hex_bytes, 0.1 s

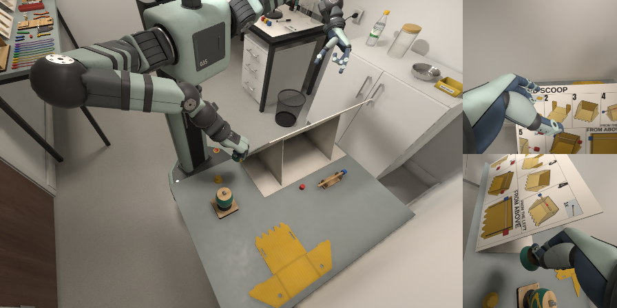R 31 546 425, 1 100 8, 97 1 -22, 0, tips 26 51 95, 14 42 105, 4 34 93, -8 33 56. L 324 357 647, -45 70 -55, -77 0 64, 48, tips 12 2 105, 12 -81 105, 5 -36 62, -9 -33 55. Base. Camera 701, 1 79 62, 100 -2 0

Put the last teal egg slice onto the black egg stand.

8107FC70D7E67F8926FFF800800800800800800800800800800800800800800800800800800644800800800800800800800800800800800800800800800
